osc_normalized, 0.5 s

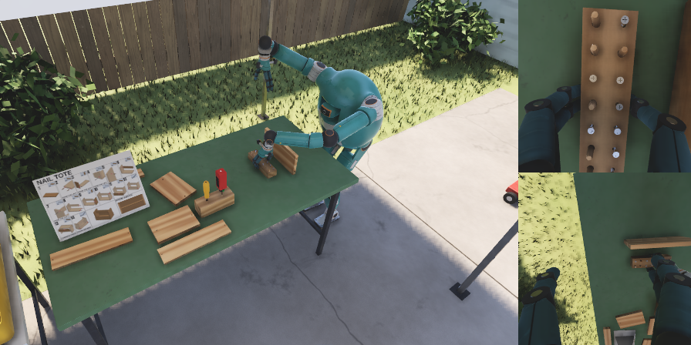R 473 -242 376, 0 0 -100, 0 100 0, 126, tips 0 -75 146, 12 74 147, -12 74 147. L 620 11 27, 0 -25 -97, -100 -1 0, 54, tips 0 37 145, 12 -34 146, -12 -34 146. Base. Camera 1510 1234 1359, -43 -60 -68, -84 54 5

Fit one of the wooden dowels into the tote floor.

[0.000, 0.000, 0.000, 0.000, 0.000, 0.000, -1.00, 0.000, 0.000, 0.000, 0.000, 0.000, 0.000, 0.000, 0.000, 0.000, 0.003, -0.001, -0.017, 0.000, 0.000, 0.000, 0.38, 0.000, 0.122, 0.037, 0.000, -0.088, 0.025, 0.000, -0.089, 0.027, 0.000, 0.000, 0.000]
